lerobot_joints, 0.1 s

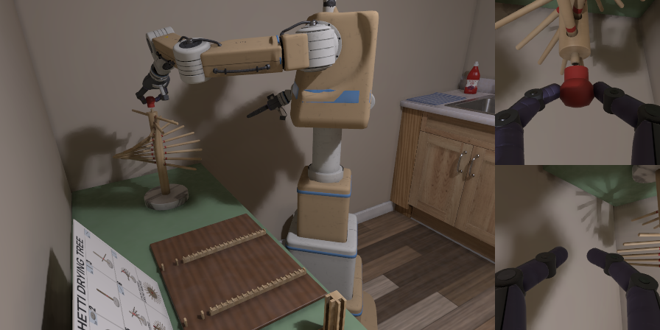R joints -34 12 -5 141 0 -42 -75, 358 -257 284, 89 11 -44, -7 99 11, 19, tips 0 -18 146, 0 17 147. L joints 85 18 -71 66 -55 -18 0, 637 80 422, 61 -42 -67, 57 82 0, 29, tips 0 23 146, 0 -23 146. Torso joints 683. Base. Camera -72 1108 654, 29 -87 -39, -95 -30 -5
{"right_j1.pos": -33.5, "right_j2.pos": 12.1, "right_j3.pos": -4.8, "right_j4.pos": 140.7, "right_j5.pos": -0.1, "right_j6.pos": -42.3, "right_j7.pos": -74.6, "right_grip.pos": 15, "right_thumb_x.pos": 0.0, "right_thumb_y.pos": -18.0, "right_thumb_z.pos": 146.3, "right_index_x.pos": 0.0, "right_index_y.pos": 17.4, "right_index_z.pos": 146.8, "left_j1.pos": 85.4, "left_j2.pos": 17.8, "left_j3.pos": -70.7, "left_j4.pos": 65.6, "left_j5.pos": -55.1, "left_j6.pos": -17.9, "left_j7.pos": 0.2, "left_grip.pos": 23, "left_thumb_x.pos": 0.0, "left_thumb_y.pos": 22.6, "left_thumb_z.pos": 145.5, "left_index_x.pos": 0.0, "left_index_y.pos": -23.3, "left_index_z.pos": 146.2, "t1.pos": 682.7, "forward.pos": 0.0, "left.pos": 0.0, "turn_left.pos": 0.0}

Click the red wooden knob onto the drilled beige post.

{"right_j1.pos": -33.5, "right_j2.pos": 12.1, "right_j3.pos": -4.8, "right_j4.pos": 140.7, "right_j5.pos": -0.1, "right_j6.pos": -42.3, "right_j7.pos": -74.6, "right_grip.pos": 15, "right_thumb_x.pos": 0.0, "right_thumb_y.pos": -18.1, "right_thumb_z.pos": 146.3, "right_index_x.pos": 0.0, "right_index_y.pos": 18.2, "right_index_z.pos": 146.9, "left_j1.pos": 85.1, "left_j2.pos": 17.7, "left_j3.pos": -70.8, "left_j4.pos": 65.6, "left_j5.pos": -54.8, "left_j6.pos": -18.0, "left_j7.pos": 0.1, "left_grip.pos": 11, "left_thumb_x.pos": 0.0, "left_thumb_y.pos": 3.1, "left_thumb_z.pos": 137.9, "left_index_x.pos": 0.0, "left_index_y.pos": 5.8, "left_index_z.pos": 134.3, "t1.pos": 682.7, "forward.pos": 0.0, "left.pos": 0.0, "turn_left.pos": 0.0}
